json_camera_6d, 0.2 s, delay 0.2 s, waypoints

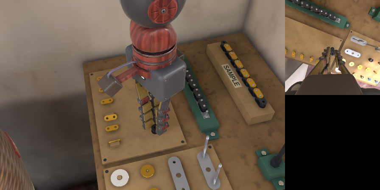R 28 54 548, 6 64 77, 60 59 -54, 14. Base. Camera 1281, -6 -64 -76
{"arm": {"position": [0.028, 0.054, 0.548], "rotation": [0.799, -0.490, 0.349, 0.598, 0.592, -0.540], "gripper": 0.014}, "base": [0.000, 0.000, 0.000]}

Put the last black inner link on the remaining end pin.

{"arm": {"position": [0.085, 0.030, 0.548], "rotation": [0.337, -0.735, 0.589, 0.940, 0.224, -0.258], "gripper": 0.010}, "base": [0.000, 0.000, 0.000]}
